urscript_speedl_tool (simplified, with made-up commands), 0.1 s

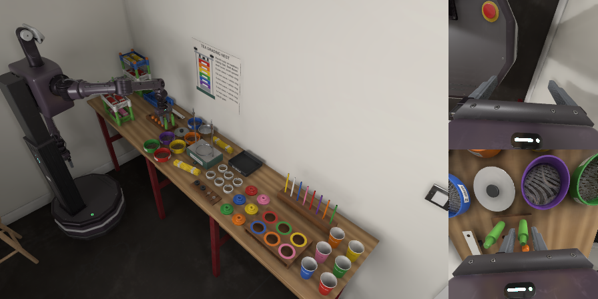R -407 1237 1700, 0 100 0, -73 0 -68, 34. L -1265 1708 1784, 0 100 0, -80 0 60, 110. Base. Camera 2101, 0 66 75, 100 0 0

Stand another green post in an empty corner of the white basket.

right: speedl(in_tool([0.000, 0.000, 0.000, 0.02, 0.03, 0.00]), a=5)
right: rq_move(177)
left: speedl(in_tool([0.000, 0.000, 0.000, 0.00, 0.00, 0.00]), a=5)
left: rq_move(0)
set_base([0.000, 0.000, 0.00])
